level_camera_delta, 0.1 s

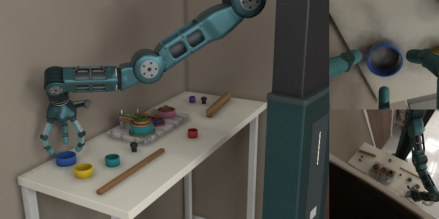R -330 533 1278, 0 100 0, 16 0 -99, 74, tips 0 -46 152, 39 23 153, -39 23 153. Base. Camera 590, -1 31 95, 100 3 0

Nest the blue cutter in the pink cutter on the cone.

R500507500500500500500t500500501i500500500m500500501
